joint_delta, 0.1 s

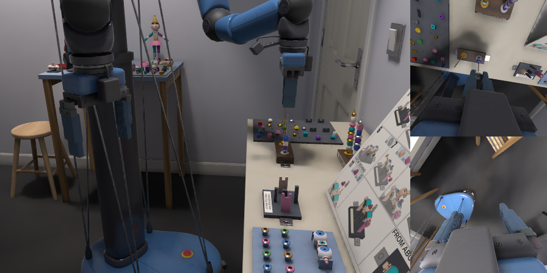R joints 34 2 113 0 -114 -34, 373 -410 168, 0 0 -100, 0 -100 0, 94. L joints -21 19 88 0 -107 52, 518 47 161, 0 0 -100, 51 -86 0, 15. Torso joints 842. Base. Camera 887 -777 403, -57 74 -36, 80 61 -1

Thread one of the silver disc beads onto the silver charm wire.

R500500501500500500500 L500498495500507499485 B500500500
